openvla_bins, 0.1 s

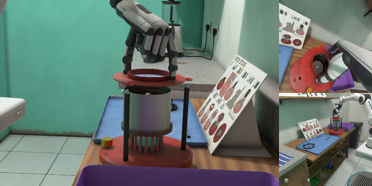R 28 -62 1131, -3 97 24, 90 13 -41, 79, tips 21 -2 177, 21 133 179, 10 64 89, -15 61 79, -31 59 72. Camera 492, 3 -97 -24

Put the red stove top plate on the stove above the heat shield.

128 129 128 128 128 128 119 128 128 128 128 128 128 128 128 128 128 128 128 128 128 128
